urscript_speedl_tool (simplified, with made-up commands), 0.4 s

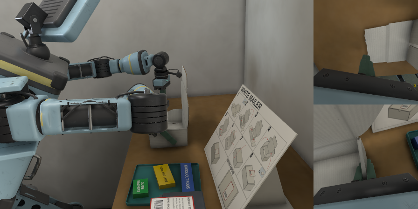R 20 469 909, 62 79 0, -1 1 -100, 8. L -4 436 1274, -1 100 0, -36 0 -93, 0. Base. Camera 497, -3 33 94, 100 9 0

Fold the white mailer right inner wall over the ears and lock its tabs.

right: speedl(in_tool([-0.001, 0.000, 0.002, 0.00, 0.00, 0.00]), a=5)
right: rq_move(255)
left: speedl(in_tool([-0.006, -0.029, 0.043, -0.01, 0.01, -0.64]), a=5)
left: rq_move(255)
set_base([0.000, 0.000, 0.000])
